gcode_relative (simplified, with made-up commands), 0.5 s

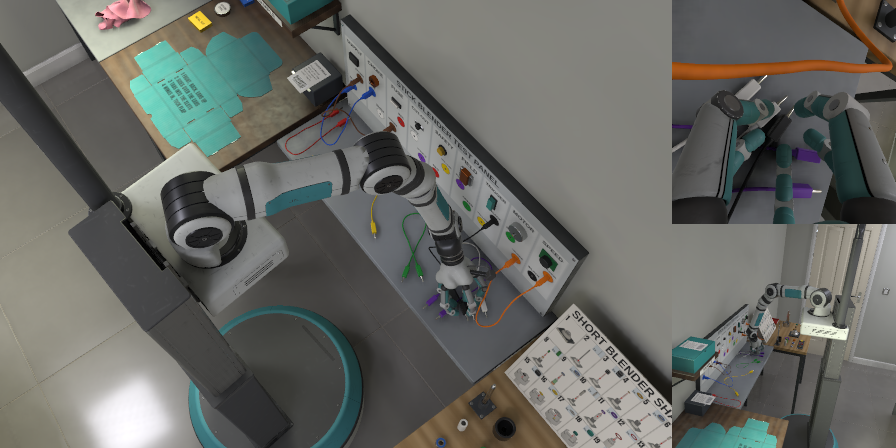R 489 -345 30, -17 -53 -83, -82 54 -17, 44, tips 0 -30 147, 29 -9 147, 18 24 146, -18 24 146, -29 -9 147. Base. Camera -69 -649 1692, 25 38 -89, 75 -66 -7

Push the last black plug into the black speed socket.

G91 G1 X-2.8 Y-7.4 Z-4.8 A0.0 B0.0 C0.0 S44.5
